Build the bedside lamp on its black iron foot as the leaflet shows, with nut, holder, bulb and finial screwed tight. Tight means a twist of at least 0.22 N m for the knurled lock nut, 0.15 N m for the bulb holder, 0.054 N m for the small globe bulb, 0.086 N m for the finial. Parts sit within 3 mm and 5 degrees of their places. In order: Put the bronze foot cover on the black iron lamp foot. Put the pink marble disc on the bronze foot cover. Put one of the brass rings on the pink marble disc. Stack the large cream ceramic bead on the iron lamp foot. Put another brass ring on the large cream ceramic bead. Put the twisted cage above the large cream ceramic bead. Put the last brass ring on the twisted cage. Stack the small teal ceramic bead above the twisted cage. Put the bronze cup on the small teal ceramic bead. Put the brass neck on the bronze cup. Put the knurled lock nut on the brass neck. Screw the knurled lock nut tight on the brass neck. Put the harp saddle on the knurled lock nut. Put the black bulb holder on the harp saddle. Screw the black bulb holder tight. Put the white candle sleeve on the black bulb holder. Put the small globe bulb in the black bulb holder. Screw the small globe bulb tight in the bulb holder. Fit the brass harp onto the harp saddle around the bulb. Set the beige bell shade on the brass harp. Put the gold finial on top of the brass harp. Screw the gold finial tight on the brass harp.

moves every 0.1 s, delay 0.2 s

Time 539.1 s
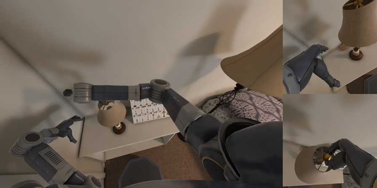C551 R443615336500600500506500600019t515527624i524561626m506560625r490543556l478541551e518578322 L400647302521598503514500401096t515522617i521384620m504383619r488383615l472387596e445632234

Rt500499500i500501500m500501500
Rt500498500i500502500m500503500
R501500499500494500500t500497500i500504500m500504500
R501500499500477500500t500495500i500507500m500507500r500500501l500500501e520500508
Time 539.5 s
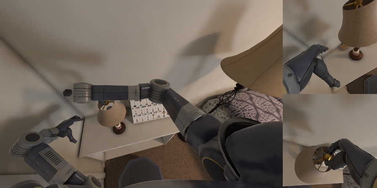C551 R443615336500600500506500600021t515525625i524562626m506560625r490543556l478541551e518578322 L400647302521598503514500401096t515522617i521384620m504383619r488383615l472387596e445632234

R502499499500462500500i499508500m500509500r500498504l500500503
R503499499500457500500t500499500m500508500r500499503l500499503e541503511
R502499499499456501500r500498506l501498505
R501499499499455501500m500501500e536503505
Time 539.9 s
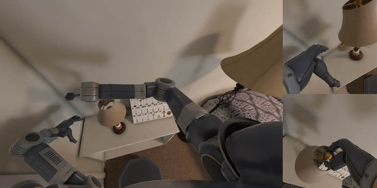C551 R443615336501600500475500597032t515521625i524569626m506568625r490542557l478541552e526578325 L401647302521598503514500401096t515522617i521384619m504383619r488383615l472387596e445632234

R500499499500455501500t500501500r500500504l500500503
R500500499500455501500r500500502l500500502
R501500499499455500500i500499499r500500502l500500502
R501499499499455500500r500500502l501499502e505500500
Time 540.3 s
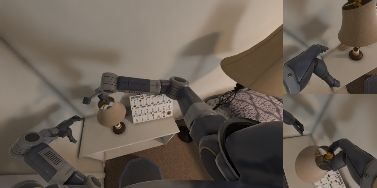C551 R443615335501600500425500566035t515522625i523572626m507572625r490541563l479539557e541579327 L400646302521598503514500401096t515522617i521384619m504383619r488383615l472387596e445632234

R501498499499455501500r500500502
R501499499500456501500
R500500498500455501500
R500499498500455500500
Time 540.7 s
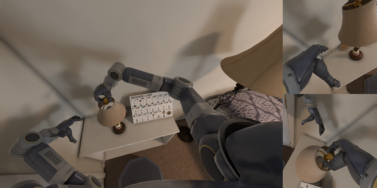C551 R443615335501600500400501495034t515522625i523571625m506572625r490541565l479539559e543580327 L400646302521598503514500401096t515522617i521383619m504383619r488383615l472387596e445632234

R501499498500455500500e460482498
R501499499500455500500
R501499499500461500500 Li500498498
R501499498500478501500
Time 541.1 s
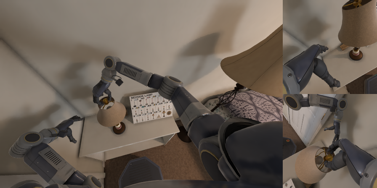C551 R443615335501600500420500440034t515522625i523571625m506572625r490541566l479539559e529576326 L400646302521598503514500401096t515522617i521383619m504383619r488383615l472387596e445632234

hold
Li501497498
hold
hold
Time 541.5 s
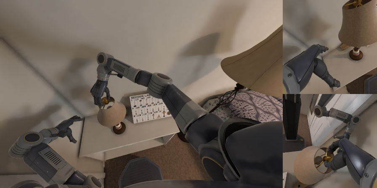C551 R443615335500600500455500411034t515522625i523571625m506572625r490541566l479539559e518571324 L401646302521598503514500401096t515522617i521385620m504383619r488383615l472387596e446632234

R500500502t500503500m500498500
R498500504t500506500i500496500m500495500
R499499502m500495500
R501499500500499500500t500505500m500495500
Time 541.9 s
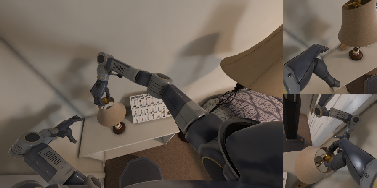C551 R443615336500600500454500411034t515522625i523571625m506571625r490541566l479539559e517571324 L400646302521598503514500401096t515522617i521385620m504383619r488383615l472387596e445632234

R502499499t500501500i500496500m500495500
Ri500496500m500495500
Rm500495500
Ri500496501m500497500
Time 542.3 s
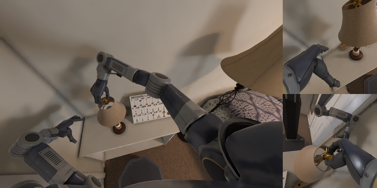C551 R442615337500600500455500411024t515527625i523567625m506566625r490541566l479539559e516570323 L401646302521598503514500401096t515522617i521385620m504383619r488383615l472387596e445632234

Ri500496500m500500499
R502500499500503500500i500497500
R502500499501519500500t500507499i500499499m500497499
R503500498501535500500t501512497i500497498m500494498r500500497l500500498e544518512
